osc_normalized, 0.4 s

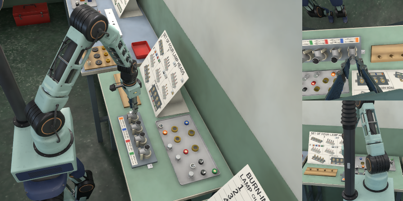R 394 231 117, 10 2 -100, -25 97 0, 23. Base. Camera 203 -697 1182, 20 65 -73, 97 -25 4

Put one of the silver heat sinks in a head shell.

[0.001, -0.001, -0.057, 0.000, 0.000, 0.000, 0.81, 0.000, 0.000, 0.000]
